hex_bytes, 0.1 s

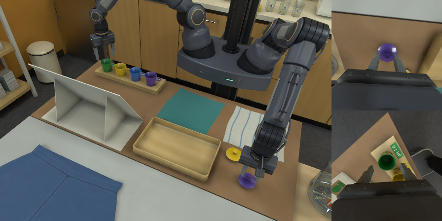R -296 706 1156, 1 100 0, 82 0 57, 78. L 327 778 493, 0 100 1, -90 0 43, 40. Base. Camera 822, 2 69 73, 100 -3 0

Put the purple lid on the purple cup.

80080080080080080049E7FF806833800800800A32800800800
